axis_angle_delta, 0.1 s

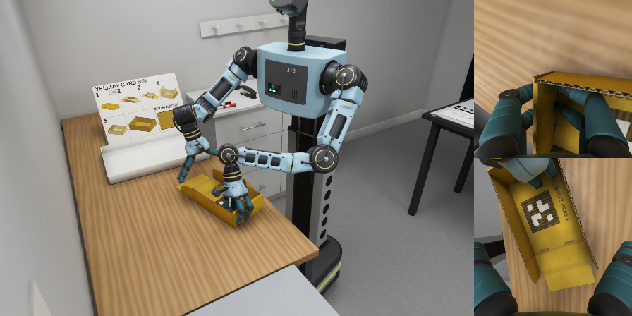R 473 -70 108, -7 30 -95, 92 -36 -17, 112, tips 19 -95 113, 19 95 113, -19 95 113, -19 -95 112. L 502 123 19, 17 35 -92, 3 -93 -35, 3, tips 18 8 127, 19 -12 130, -19 -11 130, -19 8 127. Base. Camera 1099 745 753, -60 -62 -50, -70 71 -4

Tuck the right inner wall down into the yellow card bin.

right position: -0.1 0.1 -0.4; rotation: -0.06 -0.12 -0.99 7.1; index: 0.0 0.0 0.0; middle: 0.0 0.0 0.0; ring: 0.0 -0.1 0.0
left position: 0.0 0.1 -0.2; rotation: 0.76 -0.46 -0.46 0.6; gripper: 0.0; thumb: 0.0 -1.1 -0.5; index: 0.0 2.9 -1.9; middle: 0.0 2.8 -1.8; ring: 0.0 -1.7 -0.7
